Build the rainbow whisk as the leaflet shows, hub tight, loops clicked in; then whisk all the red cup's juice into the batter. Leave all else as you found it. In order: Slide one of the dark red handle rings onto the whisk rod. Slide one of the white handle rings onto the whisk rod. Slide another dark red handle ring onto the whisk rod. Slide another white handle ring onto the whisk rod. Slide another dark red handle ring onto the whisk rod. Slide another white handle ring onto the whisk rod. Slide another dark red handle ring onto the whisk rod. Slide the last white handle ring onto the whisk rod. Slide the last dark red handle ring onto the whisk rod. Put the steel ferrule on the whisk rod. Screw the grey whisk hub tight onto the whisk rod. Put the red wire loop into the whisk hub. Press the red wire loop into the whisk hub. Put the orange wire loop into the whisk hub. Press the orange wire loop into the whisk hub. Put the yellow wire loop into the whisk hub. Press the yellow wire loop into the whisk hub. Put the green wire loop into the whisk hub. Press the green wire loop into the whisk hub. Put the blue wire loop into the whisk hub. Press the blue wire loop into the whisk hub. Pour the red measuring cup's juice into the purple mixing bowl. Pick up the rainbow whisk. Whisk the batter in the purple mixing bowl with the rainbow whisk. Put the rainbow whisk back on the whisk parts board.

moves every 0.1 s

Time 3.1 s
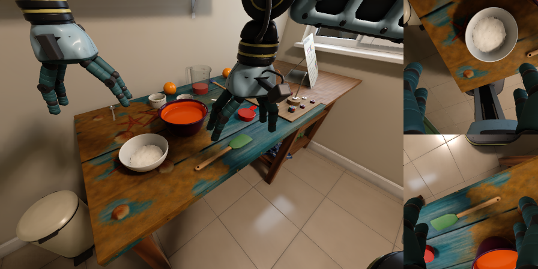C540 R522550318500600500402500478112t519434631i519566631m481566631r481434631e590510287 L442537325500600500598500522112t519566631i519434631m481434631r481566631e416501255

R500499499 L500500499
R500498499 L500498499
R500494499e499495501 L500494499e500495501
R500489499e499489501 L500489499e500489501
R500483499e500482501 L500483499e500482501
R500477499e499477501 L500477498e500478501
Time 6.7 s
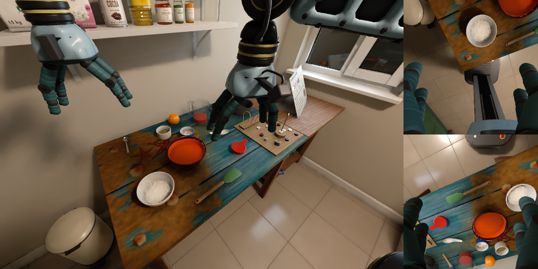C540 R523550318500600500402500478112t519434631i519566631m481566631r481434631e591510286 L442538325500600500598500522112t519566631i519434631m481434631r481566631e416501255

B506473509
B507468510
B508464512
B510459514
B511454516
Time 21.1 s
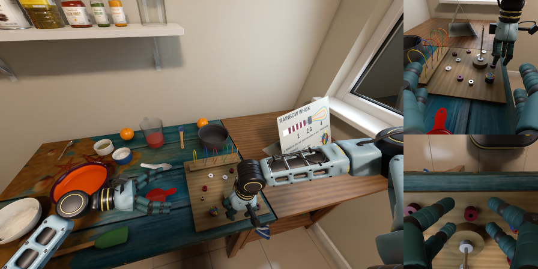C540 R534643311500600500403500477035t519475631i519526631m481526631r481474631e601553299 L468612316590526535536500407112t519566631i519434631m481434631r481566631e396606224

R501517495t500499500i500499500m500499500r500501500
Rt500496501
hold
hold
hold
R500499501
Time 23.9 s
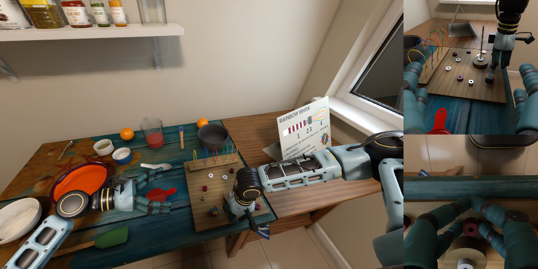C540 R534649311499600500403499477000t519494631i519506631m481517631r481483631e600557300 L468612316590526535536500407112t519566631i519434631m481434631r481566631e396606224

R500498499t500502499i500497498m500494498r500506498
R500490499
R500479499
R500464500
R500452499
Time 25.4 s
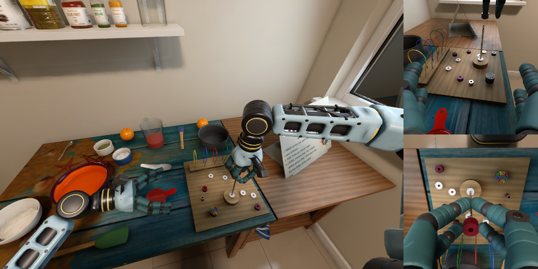C540 R533604324500600499403500477000t519494631i519507631m481517631r481483631e603542296 L468612316590526535536500407112t519566631i519434631m481434631r481566631e396606224

hold
hold
R500500499t500501499
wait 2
Rt500502499
R500504499
R500512499
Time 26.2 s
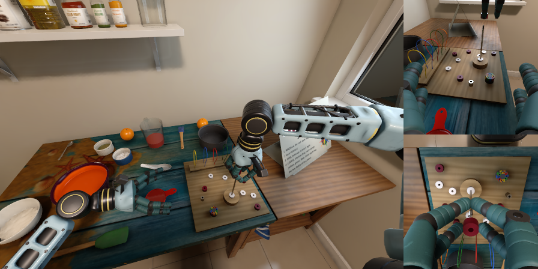C540 R533605325500600500403500477000t519494630i519507630m481517631r481483631e603542296 L468612316590526535536500407112t519566631i519434631m481434631r481566631e396606224

R500517499
R500516499
R500514499
R500514498
R500520498504500501500
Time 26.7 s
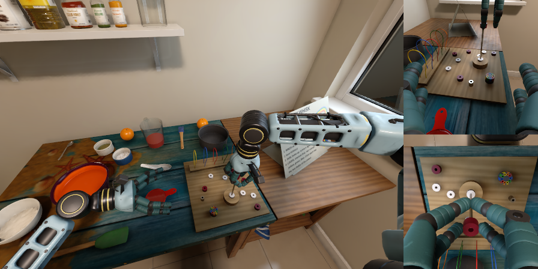C540 R533612325500600500403500477000t519494630i519507630m481517631r481483631e603544297 L468612316590526535536500407112t519566631i519434631m481434631r481566631e396606224

R501530498510500502500
R501540497517500504500e508513494
R501545497522500505500e509516493
R500546496520500505500e506518496
R500547496e498518503
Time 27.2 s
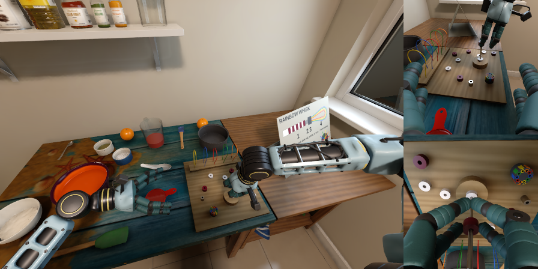C540 R533630325495597525403501478000t519494630i519507630m481517631r481483631e605550295 L468612316590526535536500407112t519566631i519434631m481434631r481566631e396606224

R499544497506500502500
R499538499502499501500
R500527499
hold
R501505499
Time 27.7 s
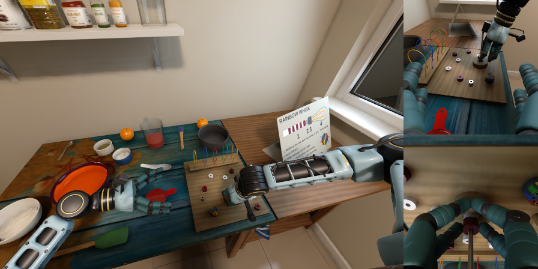C540 R533643324494596527403500477000t519494630i519507630m481517631r481483631e603556298 L468612316590526535536500407112t519566631i519434631m481434631r481566631e396606224

hold
R500500499
hold
R500493499t500500499i500499499m500496498r500504498
R500483499t500492501i500507500m500501499r500499499
R499468501500502500500t500483501i500516501m500507500r500493500
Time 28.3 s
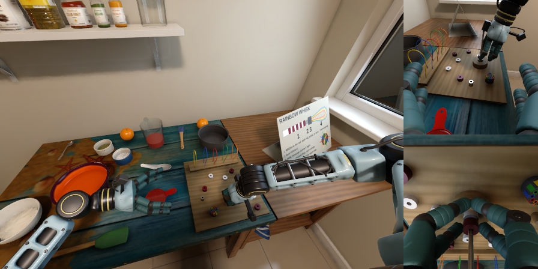C540 R533641324494596527403500477000t519492630i519508630m481518631r481482631e604555297 L468612316590526535536500407112t519566631i519434631m481434631r481566631e396606224

R499454505498504500500t500482501i500519501m500509500r500491500
R496455517494511499500m500508500r500492500
R491470535488521499500t500494500e475482520
R486490550484530499500i500503500m500502500r500498500
R483507558482535501500
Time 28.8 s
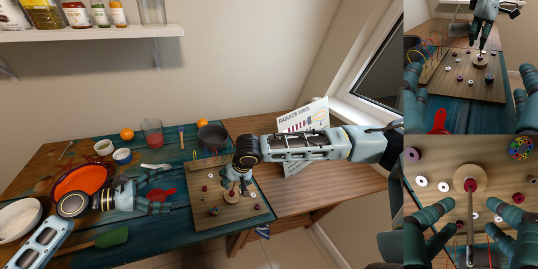C540 R530627335500599516400500499036t519474631i519526631m481526631r481474631e598549302 L468612316590526535536500407112t519566631i519434631m481434631r481566631e396606225

R486524550484531502500
R491540533490521502500
R496546516495511502500
R500541505499504501500
R501529501e492510503
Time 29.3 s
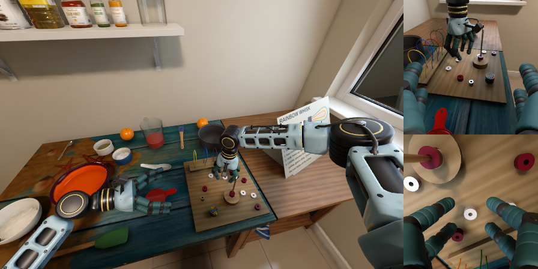C540 R526642349500600499404500530037t519473631i519526631m481527631r481473631e585557310 L468612316590526535536500407112t519566631i519434631m481434631r481566631e396606224

R501515499e495504502
hold
hold
R501500499
R501500499
hold
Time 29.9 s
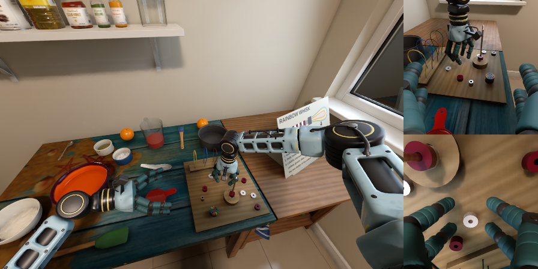C540 R527646349500600500404500529037t519473631i519526631m481527631r481473631e584558310 L468612316590526535536500407112t519566631i519434631m481434631r481566631e396606224

hold
R501500499
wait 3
R500507499t500505500i500495500m500495500r500505500
R500513499
R500512499t500505500i500495500m500495500r500505500
Rt500505500i500495500m500495500r500505500
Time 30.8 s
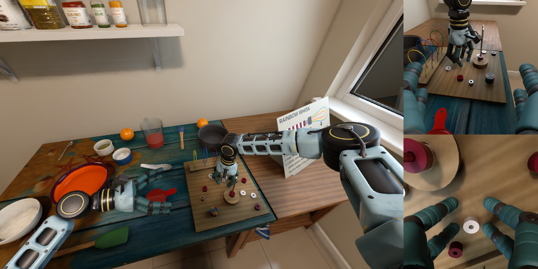C540 R527650349500600500404500529028t519478631i519522631m481522631r481478631e583560310 L468612316590526535536500407112t519566631i519434631m481434631r481566631e396606224

Rt500505500i500495500m500495500r500505500
Rt500505500i500495500m500495500r500505500
Rt500505500i500495500m500495500r500505500
Rt500505500i500495500m500498500r500502500
Rt500505500i500495500m500501500r500499500
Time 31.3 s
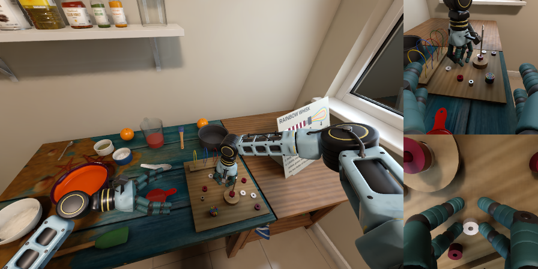C540 R527650349500600500404500529013t519486631i519515631m481518631r481482631e583560310 L468612316590526535536500407112t519566631i519434631m481434631r481566631e396606224

Rt500505500i500495500
Rt500505500i500495500
Rt500505500i500495500
Rt500505500i500495500
Rt500504500i500495500
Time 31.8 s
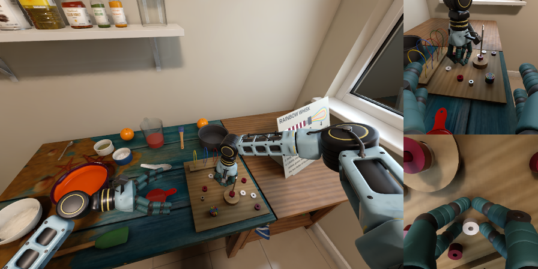C540 R527650349500600500404500529000t519493631i519508631m481519631r481481631e583560310 L468612316590526535536500407112t519566631i519434631m481434631r481566631e396606224

Rt500503499i500496499m500495499r500505499
Rt500506497i500491496m500489497r500511497
Rt500507496i500489494m500487496r500513496
Ri500490495r500511496
Rt500506497
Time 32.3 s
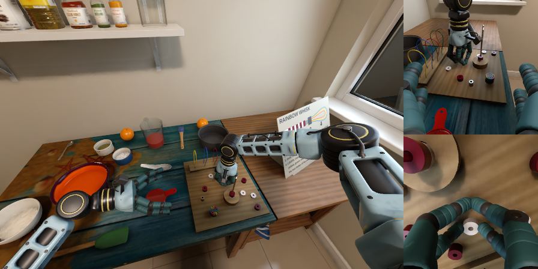C540 R527650349500600500404500529000t519495631i519507631m481517631r481483631e583560310 L468612316590526535536500407112t519566631i519434631m481434631r481566631e396606224

hold
hold
R500488500
R500474500t500503499i500495498m500494498r500506498
R500456500t500502499i500496498
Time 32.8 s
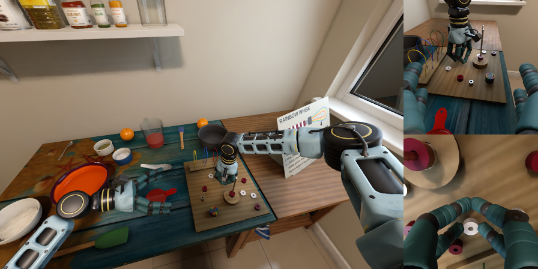C540 R527647349500600500404500529000t519495631i519507631m481517631r481483631e584558310 L468612316590526535536500407112t519566631i519434631m481434631r481566631e396606224

R500443499e510475496 Le499500501
R500433498500499500500i500496498e511471494
R500430495t500502499e510471493
R502433482
R505441466
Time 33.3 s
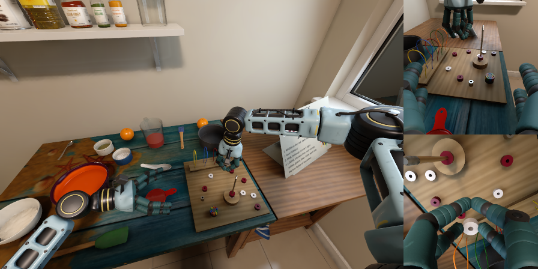C540 R527619347500600501404499529000t519494631i519507631m481517631r481483631e590546306 L468612316590526535536500407112t519566631i519434631m481434631r481566631e396606224

R508455451
R509468445
R508479451499500499500
R506486462e513494488
R503492478
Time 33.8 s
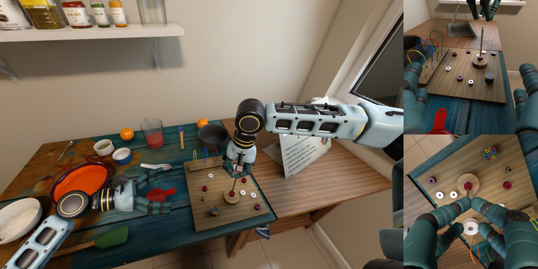C540 R530604327500600501404500529000t519494631i519507631m481517631r481483631e601542299 L468612316590526535536500407112t519566631i519434631m481434631r481566631e396606224

hold
R500499496t500502499
hold
hold
Ri500497498
R501501499
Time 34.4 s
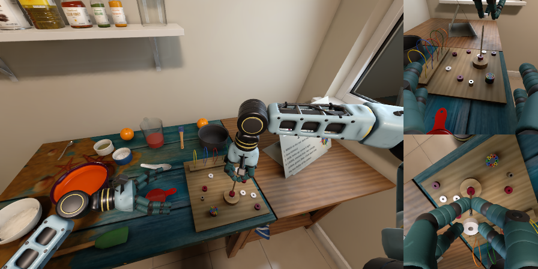C540 R530604325500600500404500529000t519494631i519507631m481517631r481483631e601541298 L468612316590526535536500407112t519566631i519434631m481434631r481566631e396606224

R500508499
R500514498
R500516498
R500514499
R500513499
